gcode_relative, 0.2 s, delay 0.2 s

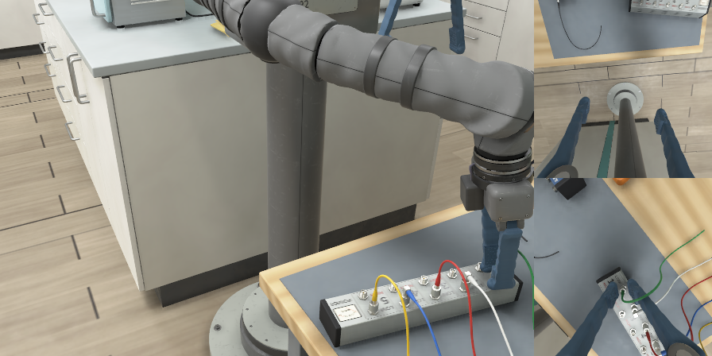R 730 -86 56, 9 15 -98, 87 -49 0, 19. L 416 2 262, 0 0 -100, -24 -97 0, 124. Camera 1103 -607 546, -77 37 -52, 43 90 -1

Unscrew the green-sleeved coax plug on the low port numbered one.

T1 G91 G1 X-0.3 Y0.3 Z0.0 A0.0 B0.0 C-9.4 S20.3
T2 G91 G1 X0.0 Y0.1 Z0.0
